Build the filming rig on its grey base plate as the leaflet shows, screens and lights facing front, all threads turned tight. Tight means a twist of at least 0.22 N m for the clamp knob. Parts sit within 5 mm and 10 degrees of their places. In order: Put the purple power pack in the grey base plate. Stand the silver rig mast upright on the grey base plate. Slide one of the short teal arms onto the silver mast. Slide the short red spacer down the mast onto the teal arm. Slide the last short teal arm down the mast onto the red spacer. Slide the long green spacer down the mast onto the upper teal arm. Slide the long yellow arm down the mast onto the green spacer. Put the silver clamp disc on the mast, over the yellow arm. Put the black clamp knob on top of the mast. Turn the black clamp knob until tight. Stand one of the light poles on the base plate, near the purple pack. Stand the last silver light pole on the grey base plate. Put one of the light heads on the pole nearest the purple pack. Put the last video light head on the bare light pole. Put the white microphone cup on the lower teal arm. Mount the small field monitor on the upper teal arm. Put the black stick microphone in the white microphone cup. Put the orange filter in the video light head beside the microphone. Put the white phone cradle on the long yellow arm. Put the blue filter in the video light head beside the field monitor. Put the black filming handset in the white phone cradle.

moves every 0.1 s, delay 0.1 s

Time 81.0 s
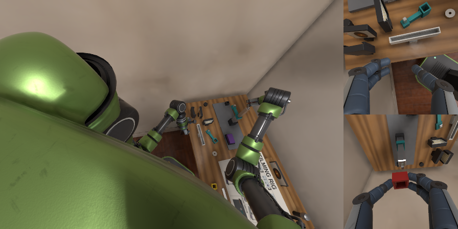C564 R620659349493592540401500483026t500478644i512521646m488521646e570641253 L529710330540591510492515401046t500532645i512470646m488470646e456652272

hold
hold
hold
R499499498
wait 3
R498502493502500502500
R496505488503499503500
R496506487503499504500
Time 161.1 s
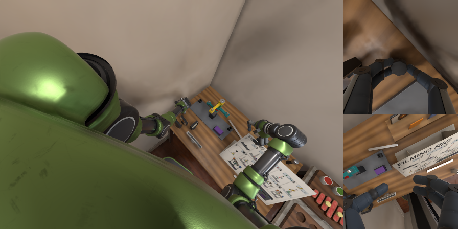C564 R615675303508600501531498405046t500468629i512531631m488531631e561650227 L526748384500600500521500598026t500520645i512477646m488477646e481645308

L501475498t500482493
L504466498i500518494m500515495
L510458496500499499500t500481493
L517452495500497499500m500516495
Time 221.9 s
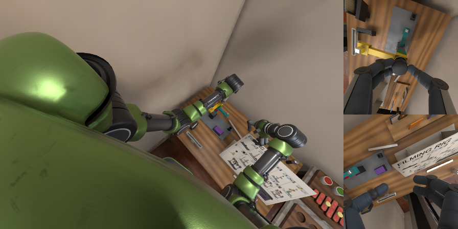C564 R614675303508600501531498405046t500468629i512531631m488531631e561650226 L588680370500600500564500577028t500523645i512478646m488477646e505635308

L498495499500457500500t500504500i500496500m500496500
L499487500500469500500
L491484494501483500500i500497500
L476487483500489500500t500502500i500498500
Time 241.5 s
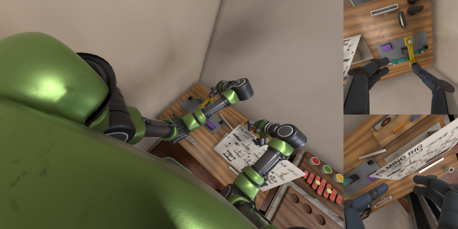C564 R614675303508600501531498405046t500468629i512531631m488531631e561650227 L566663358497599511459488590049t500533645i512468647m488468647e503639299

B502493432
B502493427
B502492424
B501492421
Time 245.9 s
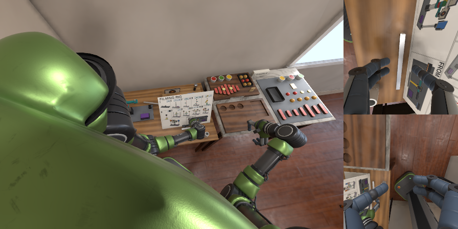C564 R615675304508600501531498405046t500468629i512531631m488531631e562650227 L537737340498598517487482598047t500533645i512469647m488469647e467652282

hold
hold
L499511501t500495500i500505500m500505500
L499522503500499500500
L499529504t500495500i500505500m500505500
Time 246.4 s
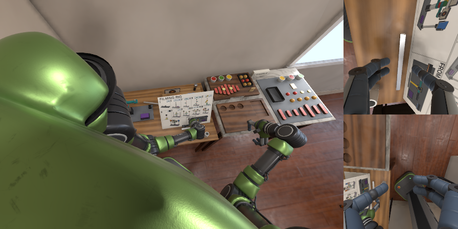C564 R615675304508600501531498405046t500468629i512531631m488531631e562650227 L537738340498598517487483598046t500532645i512470647m488469647e467652282

L499527504t500495500i500505500m500505500
L499522503t500495500i500505500m500505500
L499516502t500495500i500505500m500505500
L499510501t500495500i500505500m500505500
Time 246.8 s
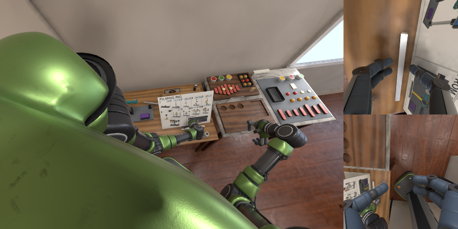C564 R615675304508600501531498405046t500468629i512531631m488531631e561650227 L537747341497598517486483597033t500526645i512476647m488476647e473651284

L499505501t500495500i500505500m500505500
L499502500t500495500i500505500m500505500
Lt500495500i500505500m500505500
Lt500495500i500505500m500505500
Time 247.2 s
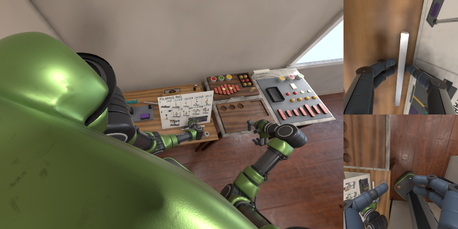C564 R615675304508600501531498405046t500468629i512531631m488531631e561650227 L537750342497598517486483597021t500520645i512482647m488481646e475651286

L499501500t500495500i500505500m500505500
Lt500495500i500505500m500504500
Lt500500499i500499500m500504500
Lt500495498i500503499m500503499
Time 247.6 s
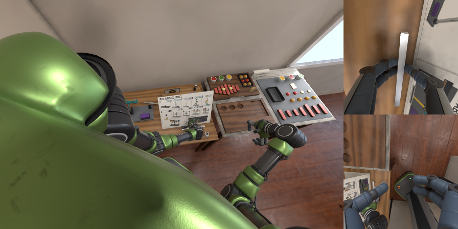C564 R615675304508600501531498405046t500468629i512531631m488531631e561650227 L537750342498598517486483598012t500515646i512486647m488486647e475651286

Lt500485493i500511496m500510496
Lt500476488i500518492m500516492
Lt500475487i500520491m500519491
Lt500477488
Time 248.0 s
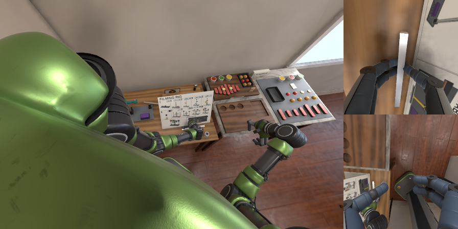C564 R615675304508600501531498405046t500468629i512531631m488531631e562650227 L537750342498598517486483598009t500513645i512487646m488487646e475651286

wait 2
L499499499t500478489
L499492499
L499484500
L497474501499499498500
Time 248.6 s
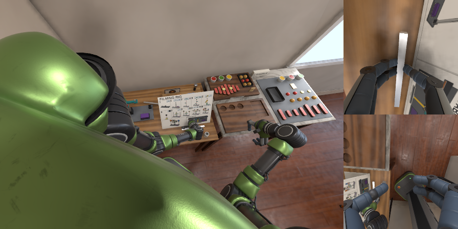C564 R615675304508600501531498405046t500468629i512531631m488531631e561650227 L537750342497598517486483598008t500512644i512487646m488487646e474651285

L494468502498497497500
L489464503496495494500
L485462505494492492500
L480462507492490488500
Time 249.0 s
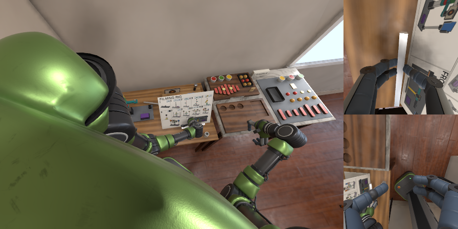C564 R615675304508600501531498405046t500468629i512531631m488531631e561650227 L535740343500599515483485597008t500512644i512487646m488487646e467652282

L476462508491487486500
L473463509490486485500
L472463509489486484500
L472464510489486484500
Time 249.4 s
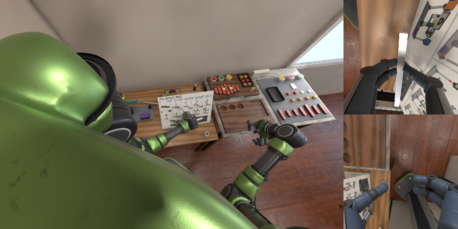C564 R615675304508600501531498405046t500468629i512531631m488531631e562650227 L528727345514599505468500595008t500512644i512487646m488487646e457652277

L472464509489486484500
L472464509489486484500t500479489i500521490m500520490
L473464509490486484500
L472464509489486484500
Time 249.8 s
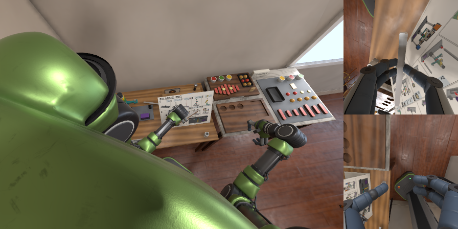C564 R615675304508600501531498405046t500468629i512531631m488531631e562650227 L519715349533594496454520587008t500512644i512487646m488487646e453651270

L473464509489486484500
L472465509489486484500
L472465509489486484500
L472465509489486484500
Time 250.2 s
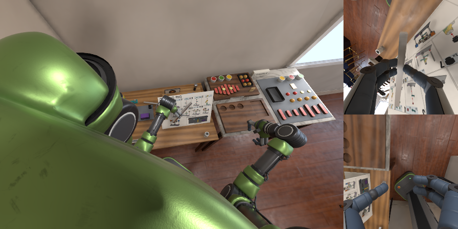C564 R615675304508600501531498405046t500468629i512531631m488531631e562650227 L510702352552585491447541574008t500512644i512487646m488487646e454651266

L472465509489486484500
L473466508489487484500
L474468508489487484500
L476472507489487484500
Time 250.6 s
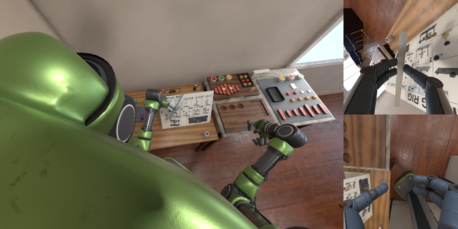C564 R615675304508600501531498405046t500468629i512531631m488531631e562650227 L501690355569572490445560558008t500512644i512487646m488487646e458651266

L478477507489486483500t500480490
L481484506489486483500
L483490505489486484500
L485494505489486484500
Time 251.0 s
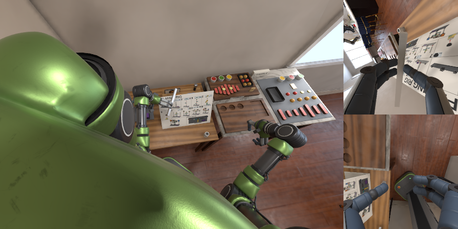C564 R615675304508600501531498405046t500468629i512531631m488531631e562650227 L494681358583556494451577540008t500512644i512487646m488487646e461651269

L486496504489487484500
L487497504489487483500
L487497504489487483500
L487496504489486484500
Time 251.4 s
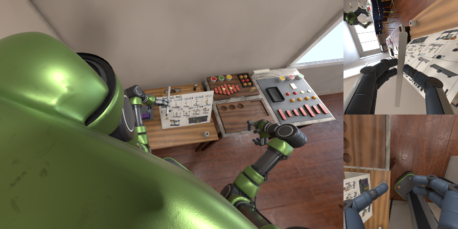C564 R615675304508600501531498405046t500468629i512531631m488531631e562650227 L489679360592538502462590521008t500512644i512487646m488487646e462652271

L487496504489486484500
L487497504489487484500
L488497503489487483500
L488497504489487483500
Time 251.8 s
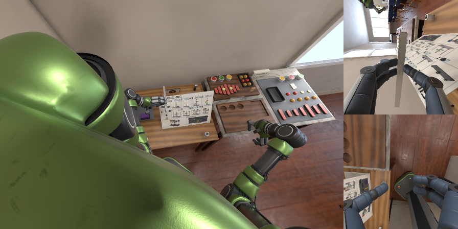C564 R615675304508600501531498405046t500468629i512531631m488531631e562650227 L485678362597521514479598504008t500512644i512487646m488487646e463652272

L488496504489486483500
L488496503489487484500
L488496503489487484500
L488496503489487484500
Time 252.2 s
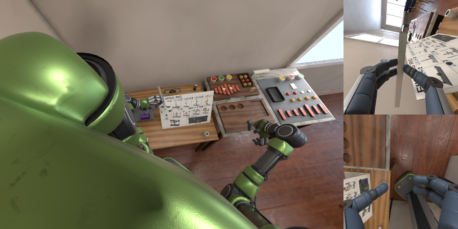C564 R615675304508600501531498405046t500468629i512531631m488531631e562650227 L481676364596504528499599488008t500512644i512487646m488487646e464652272

L488496504489486483500
L488496503488486483500
L488496503488487483500t500480491i500522489m500520490
L488496503489487483500
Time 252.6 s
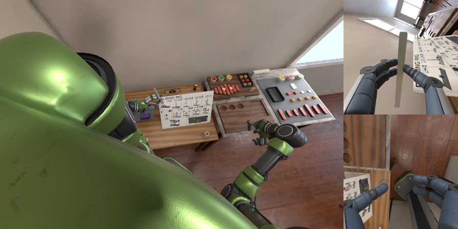C564 R615675304508600501531498405046t500468629i512531631m488531631e562650227 L477675366589491544522595476008t500512644i512487646m488487646e465652271

L488496504489487484500
L489496504489487484500
L489496504489487484500
L488499505489486483500
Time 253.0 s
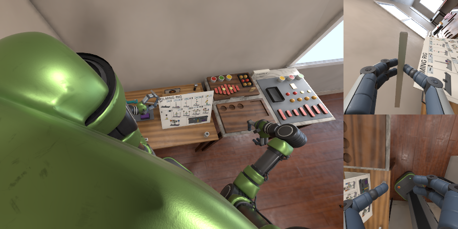C564 R615675304508600501531498405046t500468629i512531631m488531631e562650227 L473674368580482557541586469008t500513644i512487646m488488646e467651270

L487503507488486483500
L486509509488486483500
L486514511488487484500
L486518512489487484500
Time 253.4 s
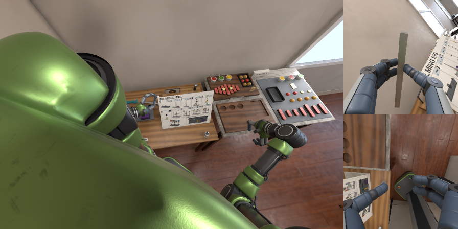C564 R615675304508600501531498405046t500468629i512531631m488531631e562650227 L468674372563477574564569467008t500513644i512487646m488488646e468651268

L485521514489487484500
L484522515488486483500
L484522515488486483500
L485522515488486484500
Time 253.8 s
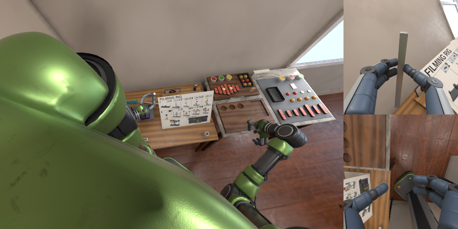C564 R615675304508600501531498405046t500468629i512531631m488531631e562650227 L463681377546477586581550470008t500513644i512488646m488488646e468651269

L485522515488487484500
L485522515488487484500
L485521514489487485500
L489515509492491490500
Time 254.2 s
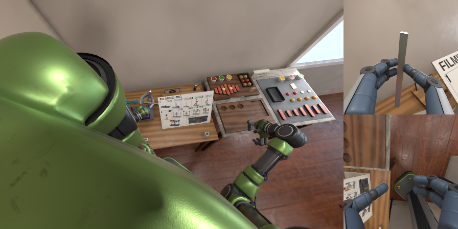C564 R615675304508600501531498405046t500468629i512531631m488531631e562650227 L457689383527483595593529478008t500513644i512488646m488488646e466651270

hold
hold
hold
L500499499
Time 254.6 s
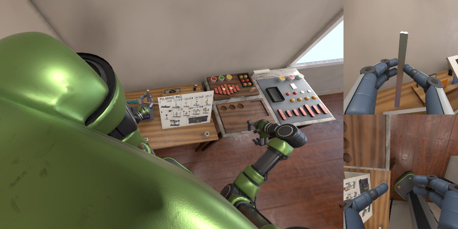C564 R615675304508600501531498405046t500468629i512531631m488531631e562650227 L454693385519488598597519484008t500513644i512488646m488488646e466652271

hold
hold
L500499499500500499500
Lt500481492m500521490
L501499499
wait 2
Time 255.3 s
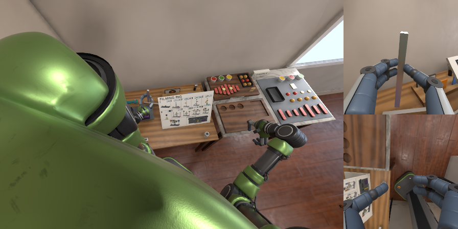C564 R615675304508600501531498405046t500468629i512531631m488531631e562650227 L455693385518488598597518484008t500513645i512488646m488488646e466652271

Lt500479490m500520490
hold
hold
L494507504496495495500
L490515510492491490500
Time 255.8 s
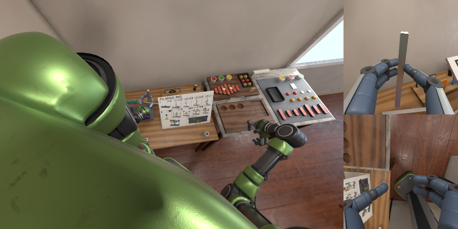C564 R615675304508600501531498405046t500468629i512531631m488531631e562650227 L455693385518488598597518484008t500513645i512488646m488488646e466652271

L488522512490489488500
L489524511491490489500
L491523507494493492500
L494519505496495494500
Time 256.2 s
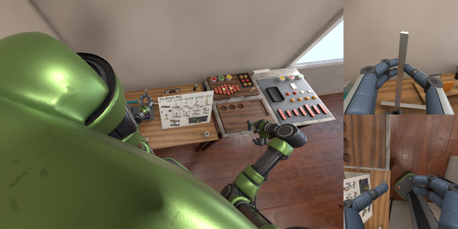C564 R615675304508600501531498405046t500468629i512531631m488531631e562650227 L451701390506497600600504495008t500513645i512488646m488488646e464652273

L497513502
L499507500
L499502499
hold
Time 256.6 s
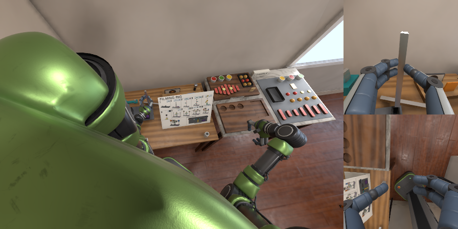C564 R615675304508600501531498405046t500468629i512531631m488531631e562650227 L450706391502500600600500498008t500513645i512488646m488488646e462652276

hold
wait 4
L500504499500497500500
L501509499500494500500
L501511499500493500500
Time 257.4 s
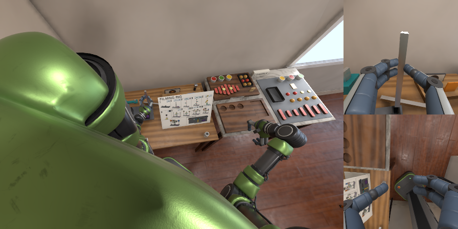C564 R615675304508600501531498405046t500468629i512531631m488531631e562650227 L449706391502500600600500498008t500513645i512488646m488488646e462652276

L500509499500495500500
L500507499
L500508499
L500509499
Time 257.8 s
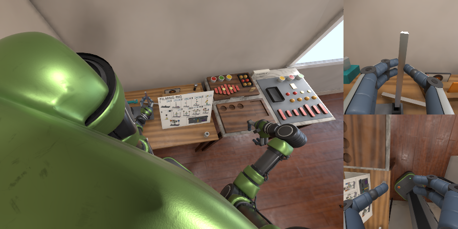C564 R615675304508600501531498405046t500468629i512531631m488531631e562650227 L449710391495500600600500505008t500513645i512488646m488488646e462652276

L500509499
hold
hold
L499500499
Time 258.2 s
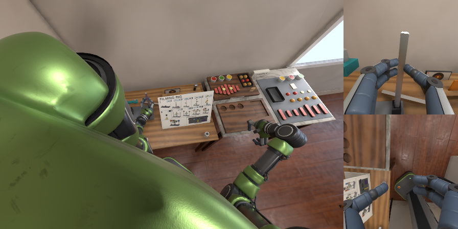C564 R615675304508600501531498405046t500468629i512531631m488531631e562650227 L450713391495500600600500505008t500513645i512488646m488488646e461652279

hold
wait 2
L500509499
L500518499
L500519499
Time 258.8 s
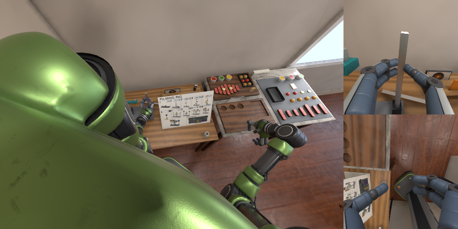C564 R615675304508600501531498405046t500468629i512531631m488531631e562650227 L449713391495500600600500505008t500514645i512488646m488488646e460652280

L500514499
L500507499
hold
hold
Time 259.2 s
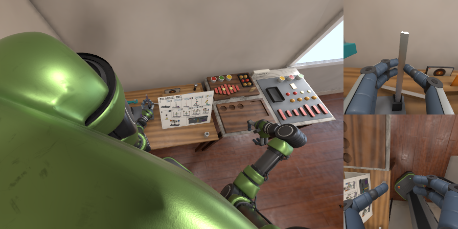C564 R615675304508600501531498405046t500468629i512531631m488531631e562650227 L450719391495500600600500505008t500514645i512488646m488488646e458652285

hold
hold
hold
Lt500489496i500511495m500510495
L500499499t500501500i500501500m500501500
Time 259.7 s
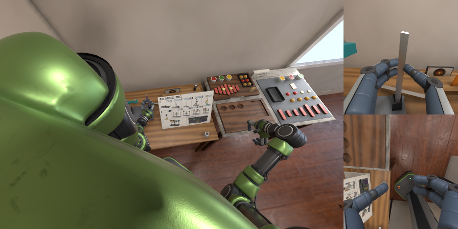C564 R615675304508600501531498405046t500468629i512531631m488531631e562650227 L450719391495500600600500505008t500513645i512488646m488488646e457652286

Lt500502500i500499500m500499500
L500499498t500503500i500497500m500498500
L500499492t500503500i500496500m500496500
L500499484t500507500i500491500m500491500
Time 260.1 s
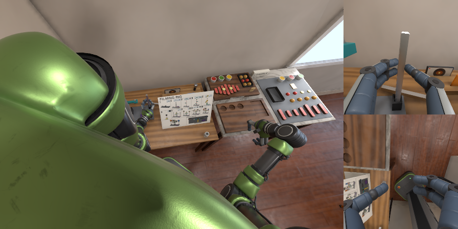C564 R615675304508600501531498405046t500468629i512531631m488531631e562650227 L450719391495500600600500505013t500516645i512487646m488487646e458652285

L502497476t500515500i500484500m500483500
L503493470500501500500
L506486468501504500500i500490500
L509476469501508499500t500504500i500495500
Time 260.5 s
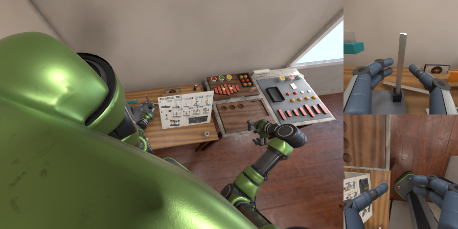C564 R615675304508600501531498405046t500468629i512531631m488531631e562650227 L450719384496500600600500504038t500528645i512474646m488473646e461652278

L512463474502513499500
L516453478501517499500
L519445483500520500500
L522442487499522502500
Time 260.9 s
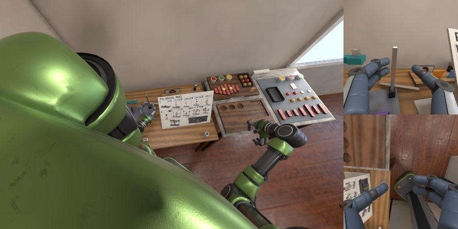C564 R615675304508600501531498405046t500468629i512531631m488531631e562650227 L454708375509499600600499491046t500532645i512469646m488469646e469651268

L526442493498522504500
L530444499497521505500
L535446506495520507500
L539449511494518508500
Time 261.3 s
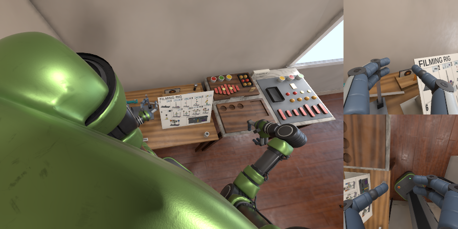C564 R615675304508600501531498405046t500468629i512531631m488531631e562650227 L462690372531502595595501469046t500532645i512469646m488469646e473649261

L541453514493515509500
L540457514494512509500
L535464512496509507500
L528471509497506505500
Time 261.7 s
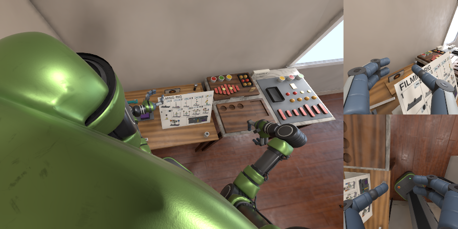C564 R615675304508600501531498405046t500468629i512531631m488531631e562650227 L478672376550515585586508449046t500532645i512469646m488469646e470649259

L518482506
hold
L502497500
hold
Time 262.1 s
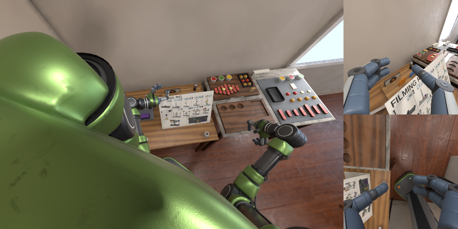C564 R615675304508600501531498405046t500468629i512531631m488531631e562650227 L486665378553520582582510444046t500532645i512469646m488469646e466650260

hold
hold
hold
hold
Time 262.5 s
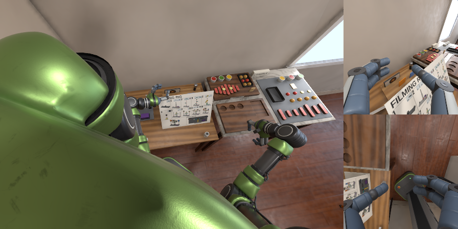C564 R615675304508600501531498405046t500468629i512531631m488531631e562650227 L486664378553520582582510444046t500532645i512469646m488469646e467650260

B501501501
B507505510
B518514526
B530525542
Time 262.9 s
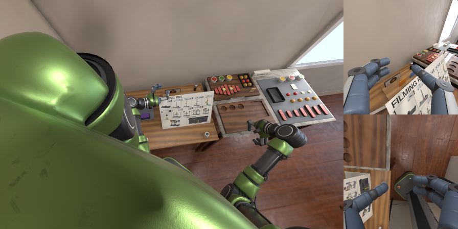C564 R615675304508600501531498405046t500468629i512531631m488531631e562650229 L486664379553519582582510444046t500532645i512469646m488469646e466650261

B538532553
B541534557
B539532554
B532526545
